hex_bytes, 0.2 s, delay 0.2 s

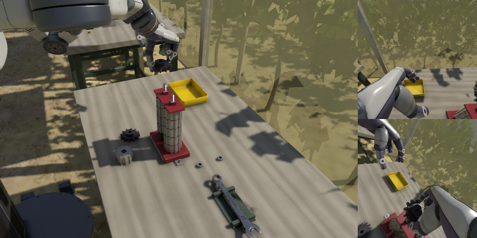R -48 387 779, 0 100 0, 69 0 72, 33, tips 15 13 125, 15 77 125, 6 45 63, -10 42 56, -22 42 51. L -88 386 961, 35 82 -45, -78 0 -62, 72, tips 15 -3 124, 24 -90 125, 6 -90 125, -10 -40 66, -21 -39 60. Base. Camera 677, 1 61 79, 100 -1 0

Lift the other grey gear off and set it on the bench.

908862937800800800D1F8008008008008008008008008008008008008008008008008008008008008003FB800800800800800800800800800800800800800800800800800800
